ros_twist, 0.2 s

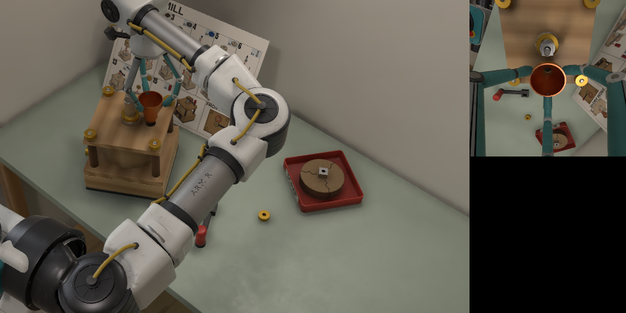R 579 75 240, -1 0 -100, 99 -15 -1, 52, tips 0 -33 199, 28 16 199, -27 16 199. Camera -316 -581 1272, 61 29 -74, 50 -86 7

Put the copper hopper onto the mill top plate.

twist: {linear: {x: 0.000, y: 0.000, z: 0.000}, angular: {x: 0.00, y: 0.00, z: 0.00}}
gripper: {position: 0.037}
thumb: {thumb_x: 0.000, thumb_y: 0.000, thumb_z: 0.000}
index: {index_x: 0.000, index_y: 0.000, index_z: 0.000}
middle: {middle_x: 0.000, middle_y: 0.000, middle_z: 0.000}
